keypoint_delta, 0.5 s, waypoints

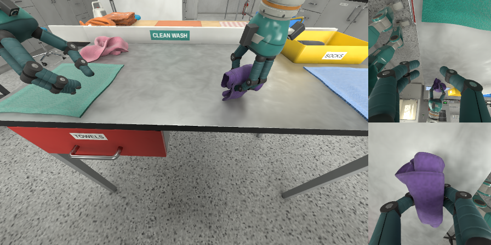R 148 182 309, -4 98 17, 31 18 -93, 18, tips 0 -23 145, 12 12 146, -12 12 146. L -222 134 249, 58 82 -2, 4 0 100, 41, tips 0 29 146, 12 -28 147, -12 -28 147. Base. Head -10 48. Camera 1037, 0 74 67, 100 0 0

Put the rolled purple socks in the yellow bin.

R529383498527484534503488563t500503499i500498500m500498499 L500500500500501504500501495t500499500i500500500m500499499
